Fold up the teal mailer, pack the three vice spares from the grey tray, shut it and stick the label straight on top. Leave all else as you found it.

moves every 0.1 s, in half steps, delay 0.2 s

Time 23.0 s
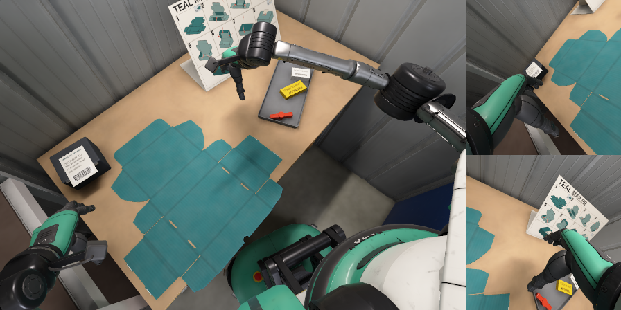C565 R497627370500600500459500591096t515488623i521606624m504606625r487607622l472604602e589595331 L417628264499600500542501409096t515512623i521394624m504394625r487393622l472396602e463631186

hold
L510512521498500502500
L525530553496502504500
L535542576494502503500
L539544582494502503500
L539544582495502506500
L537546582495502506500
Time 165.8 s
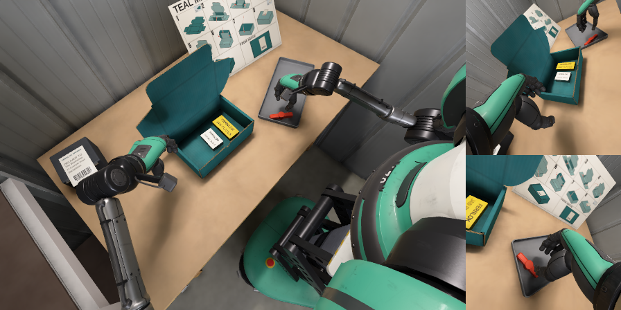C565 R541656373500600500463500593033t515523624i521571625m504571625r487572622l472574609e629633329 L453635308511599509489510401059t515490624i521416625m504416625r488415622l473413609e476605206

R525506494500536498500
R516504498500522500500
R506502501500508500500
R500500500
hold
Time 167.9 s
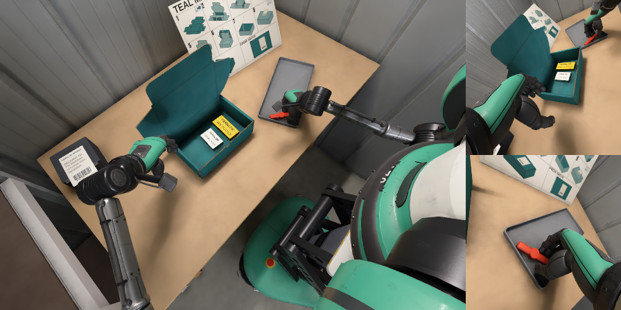C565 R545670372500600500487500599022t515528624i521565625m504565625r487565622l473568609e629635321 L453635308511599509489510401059t515490624i521416625m504416625r488415622l473413609e476605206

Rt500504500i500494500m500495500r500494500l500495500
Rt500504500i500494500m500495500r500494500l500494500
Rt500501500i500498500m500499500r500495500l500494500
Rt501506498i500497498
Rt501508497m500499499
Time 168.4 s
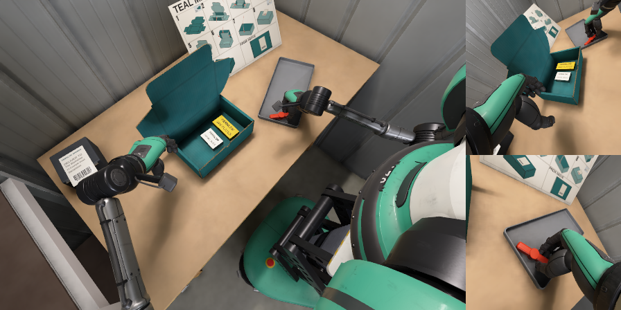C565 R545670372500600500487500599014t515530625i521560626m504560626r487556622l472560609e629635321 L453635308511599509489510401059t515490624i521416625m504416625r488415622l473413609e476605206

Rt500509498i499495499m500497499r500498500l500498500
Ri499494499l500498500
hold
hold
R496464502500494500500e500496518
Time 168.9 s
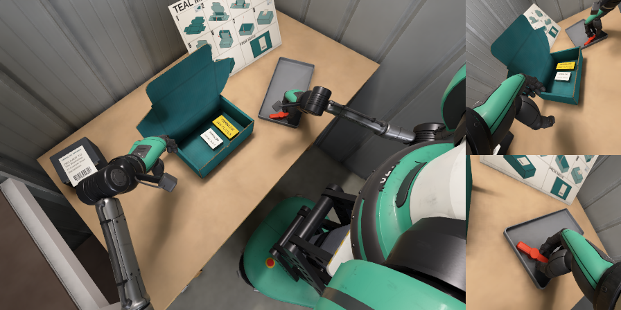C565 R545670372500600500487500599013t515531625i521560626m503560626r487554622l472555609e629635321 L453635308511599509489510401059t515490624i521416625m504416625r488415622l473413609e476605206

R492432503500484500500
R483434506500474502500
R479456506500466502500
R475472508502462502500
R475480510502462502500
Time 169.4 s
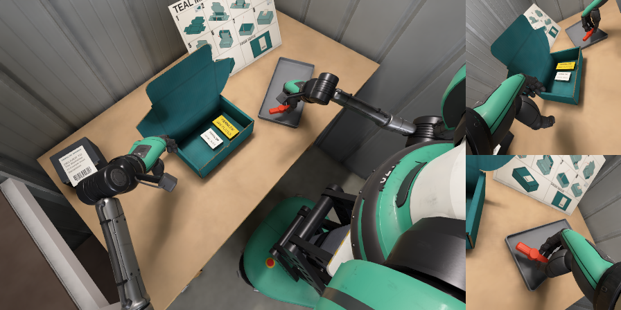C565 R542659373499600500470500595013t515531625i521560626m503560626r487553622l472555609e629633327 L453635308511599509489510401059t515490624i521416625m504416625r488415622l473413609e476605206

R475486508500462502500
R475488508500462502500
R475490508500462502500
R475490508500462502500
R475490508502462502500
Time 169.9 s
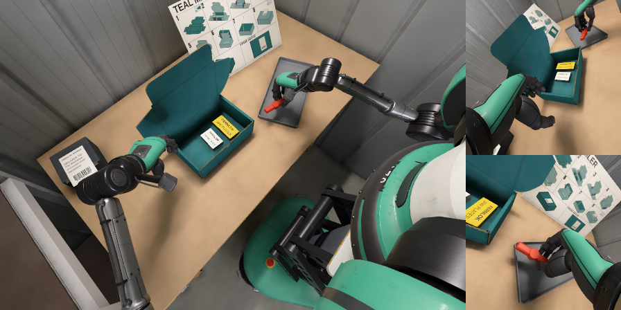C565 R535655376499600500438499579013t515531625i521560626m503560626r487553622l472555609e631630336 L453635308511599509489510401059t515490624i521416625m504416625r488415622l473413609e476605206

R477490510502462504500
R477490508500462504500
R475488508500462502500
R475488508500462502500
R475490508500462502500
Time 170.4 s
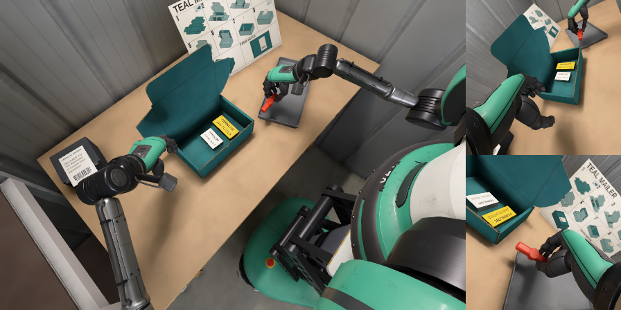C565 R529652378497600500415498552013t515531625i521560626m503560626r487553622l472555609e630625344 L453635308511599509489510401059t515490624i521416625m504416625r488415622l473413609e476605206

R477490508500462502500
R475490508502462502500
R475490508502462502500
R475490506500462502500
R474490504500462502500
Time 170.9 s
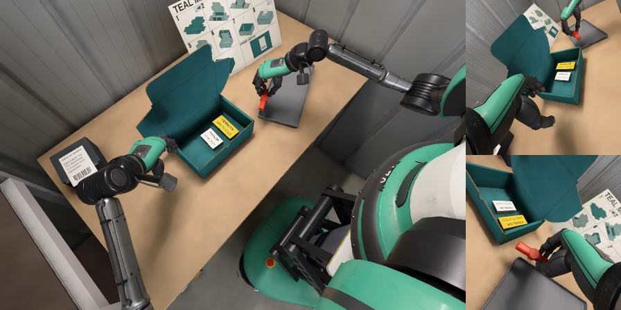C565 R522650380496600499402496519013t515531625i521560626m503560626r487553622l472555609e626621353 L453635308511599509489510401059t515490624i521416625m504416625r488415622l473413609e476605206

R472488503500462502500
R468490499500462502500
R466490497500462502500
R459490488502462502500
R452490477502462502500
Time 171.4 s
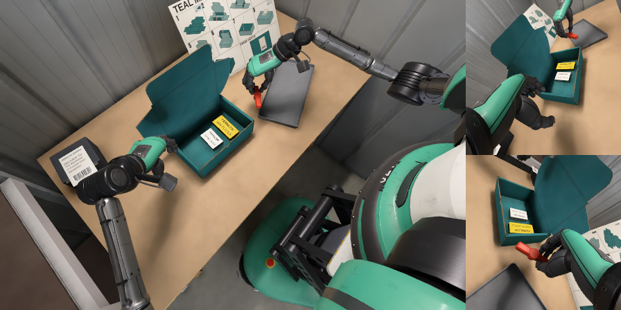C565 R514647381495600497401495484013t515531625i521560626m503560626r487553622l472555609e615618359 L453635308511599509489510401059t515490624i521416625m504416625r488415622l473413609e476605206

R442494458500466502500
R431496439500472502500
R424496427500476502500
R423496423502478502500
R425498423502478502500
